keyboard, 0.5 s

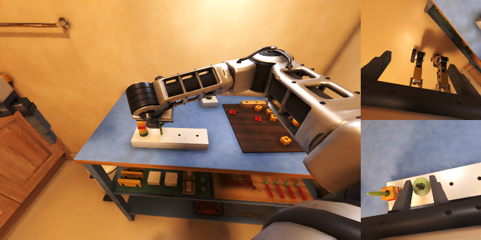R -74 326 383, 3 79 62, 100 1 -5, 34. L -310 205 160, 0 100 0, 90 0 44, 110. Camera 1258, 0 65 76, 100 0 0

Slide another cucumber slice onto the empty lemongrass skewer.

R> d1 f53 x1
